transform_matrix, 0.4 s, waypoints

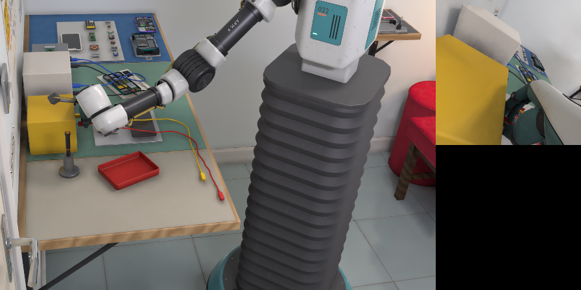R 373 -581 59, -15 -23 -96, -80 -54 26, 5, tips 15 36 124, 24 56 125, 6 55 124, -10 42 56, -22 42 51. Base. Camera 1565 405 1020, -75 -35 -56, -47 88 8
matrix: 0.581 -0.799 -0.153 0.373 -0.807 -0.543 -0.231 -0.581 0.101 0.257 -0.961 0.059; gripper: 0.005; thumb: 0.015 0.036 0.124; index: 0.024 0.056 0.125; middle: 0.006 0.055 0.124; ring: -0.010 0.042 0.056; little: -0.022 0.042 0.051
base: 0.000 0.000 0.000

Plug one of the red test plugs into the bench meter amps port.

matrix: 0.584 -0.799 -0.146 0.378 -0.805 -0.545 -0.235 -0.586 0.108 0.255 -0.961 0.059; gripper: 0.000; thumb: 0.017 0.058 0.115; index: 0.022 0.044 0.121; middle: 0.005 0.046 0.120; ring: -0.010 0.043 0.056; little: -0.021 0.040 0.053
